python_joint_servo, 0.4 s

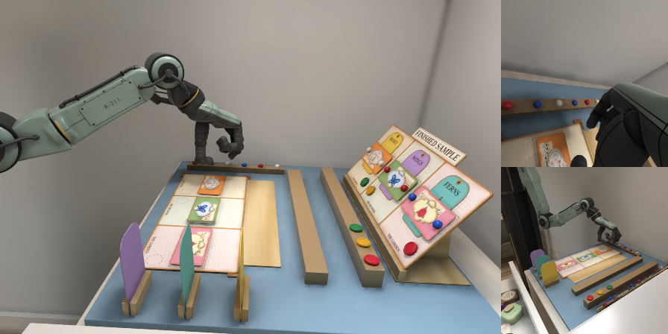R joints -8 9 109 0 -77 -16, 625 86 73, 10 -15 -98, 93 36 4, 29, tips 22 23 130, 22 90 133, 7 53 89, -14 48 80. Torso joints 616. Camera 440 -684 378, 30 88 -37, 95 -31 4
arm.servo_j([-0.141, 0.148, 1.898, 0.004, -1.341, -0.286])
arm.gripper.move(0.029)
arm.move_thumb(0.022, 0.023, 0.130)
arm.move_index(0.022, 0.090, 0.133)
arm.move_middle(0.007, 0.053, 0.089)
arm.move_ring(-0.014, 0.048, 0.080)
torso.move(0.616)

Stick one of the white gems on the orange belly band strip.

arm.servo_j([-0.204, 0.208, 1.808, -0.070, -1.332, 0.059])
arm.gripper.move(0.013)
arm.move_thumb(0.022, 0.032, 0.129)
arm.move_index(0.023, 0.077, 0.130)
